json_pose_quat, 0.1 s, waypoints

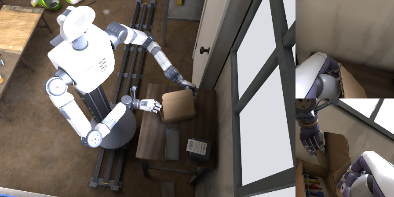R 435 162 111, 57 48 -67, 65 23 72, 0, tips 21 44 80, 19 38 120, 6 43 74, -10 41 66, -22 39 60. L 567 327 129, 60 -47 -65, -57 -82 6, 0, tips 16 -41 124, 21 -54 125, 5 -53 125, -12 -52 122, -27 -51 110. Base. Camera 812 -361 1435, -32 35 -88, 77 63 -3
{"right": {"position": [0.435, 0.162, 0.111], "rotation": [0.124, 0.483, 0.775, 0.389], "gripper": 0.000, "thumb": [0.021, 0.044, 0.080], "index": [0.019, 0.038, 0.120], "middle": [0.006, 0.043, 0.074], "ring": [-0.010, 0.041, 0.066], "little": [-0.022, 0.039, 0.060]}, "left": {"position": [0.567, 0.327, 0.129], "rotation": [0.152, 0.871, -0.259, 0.388], "gripper": 0.000, "thumb": [0.016, -0.041, 0.124], "index": [0.021, -0.054, 0.125], "middle": [0.005, -0.053, 0.125], "ring": [-0.012, -0.052, 0.122], "little": [-0.027, -0.051, 0.110]}, "base": [0.000, 0.000, 0.000]}

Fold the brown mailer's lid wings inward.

{"right": {"position": [0.433, 0.165, 0.104], "rotation": [0.129, 0.495, 0.767, 0.387], "thumb": [0.022, 0.044, 0.081], "index": [0.018, 0.042, 0.122], "ring": [-0.010, 0.040, 0.067], "little": [-0.022, 0.039, 0.061]}, "left": {"position": [0.563, 0.329, 0.120], "rotation": [0.168, 0.854, -0.253, 0.423], "thumb": [0.016, -0.061, 0.115], "index": [0.020, -0.043, 0.121], "middle": [0.005, -0.046, 0.121], "ring": [-0.012, -0.050, 0.121]}}
